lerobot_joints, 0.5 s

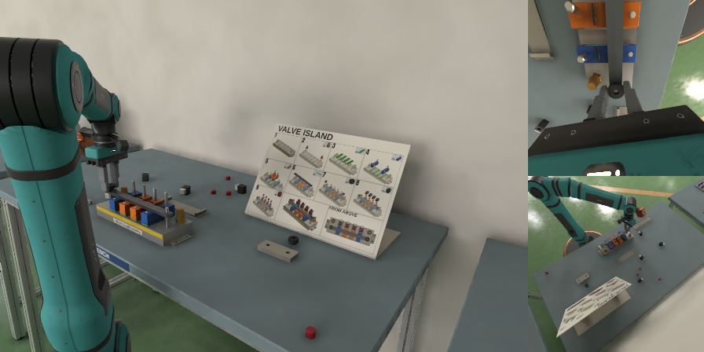R joints -37 -18 123 0 74 -52, 382 245 91, 0 0 -100, -100 1 0, 27. Camera -385 -568 469, 88 37 -31, 40 -92 4
{"j1.pos": -37.4, "j2.pos": -17.7, "j3.pos": 123.4, "j4.pos": -0.2, "j5.pos": 74.2, "j6.pos": -52.3, "grip.pos": 24}

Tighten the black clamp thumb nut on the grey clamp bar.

{"j1.pos": -37.4, "j2.pos": -17.5, "j3.pos": 123.4, "j4.pos": 0.0, "j5.pos": 74.2, "j6.pos": 20.9, "grip.pos": 13}
